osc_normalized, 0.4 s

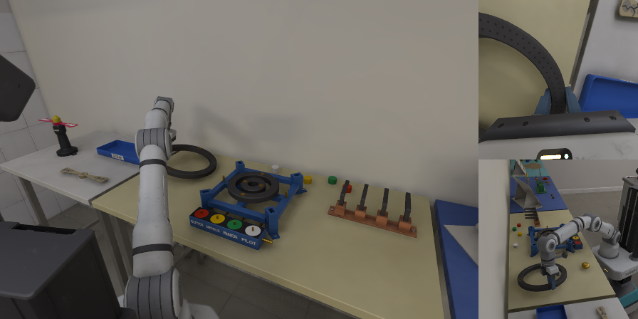R 716 280 72, 0 24 -97, 3 97 24, 27. Base. Camera -313 -282 560, 88 17 -43, 17 -98 -4

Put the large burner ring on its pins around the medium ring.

[-0.004, -0.175, 0.377, 0.414, -0.017, 0.002, 0.76, 0.000, 0.000, 0.000]
